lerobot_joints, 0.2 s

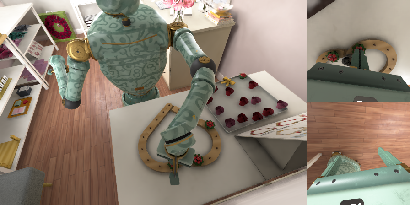R joints 38 27 141 126 89 139 30, -88 -485 697, -18 -6 -98, -93 -33 19, 110. L joints 109 6 -93 47 129 -109 44, 674 74 843, -1 0 -100, -54 -84 0, 3. Torso joints 166. Base. Camera 833 1 1398, -63 8 -77, 20 98 -6
{"right_j1.pos": 38.2, "right_j2.pos": 27.1, "right_j3.pos": 141.2, "right_j4.pos": 126.3, "right_j5.pos": 89.0, "right_j6.pos": 138.9, "right_j7.pos": 30.0, "right_grip.pos": 100, "left_j1.pos": 109.5, "left_j2.pos": 5.6, "left_j3.pos": -92.8, "left_j4.pos": 47.2, "left_j5.pos": 128.5, "left_j6.pos": -109.3, "left_j7.pos": 43.9, "left_grip.pos": 3, "t1.pos": 166.1, "forward.pos": 0.0, "left.pos": 0.0, "turn_left.pos": 0.0}

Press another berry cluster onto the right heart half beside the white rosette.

{"right_j1.pos": 38.3, "right_j2.pos": 27.3, "right_j3.pos": 141.2, "right_j4.pos": 126.3, "right_j5.pos": 88.8, "right_j6.pos": 139.0, "right_j7.pos": 29.8, "right_grip.pos": 100, "left_j1.pos": 110.7, "left_j2.pos": 6.3, "left_j3.pos": -92.4, "left_j4.pos": 48.4, "left_j5.pos": 130.0, "left_j6.pos": -111.0, "left_j7.pos": 45.2, "left_grip.pos": 39, "t1.pos": 166.3, "forward.pos": 0.0, "left.pos": 0.0, "turn_left.pos": 0.0}
